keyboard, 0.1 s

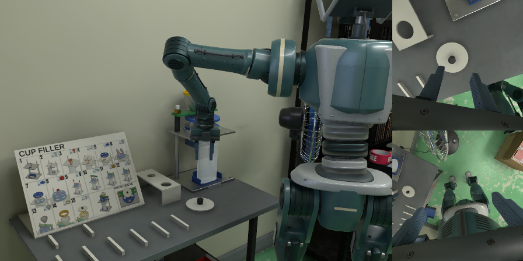R 534 32 1409, 0 100 0, 98 0 -18, 110. L 45 510 1419, -1 100 1, 100 1 7, 44. Base. Camera 705, 1 27 96, 100 -3 0

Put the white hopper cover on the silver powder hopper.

L> a1 f24 s8
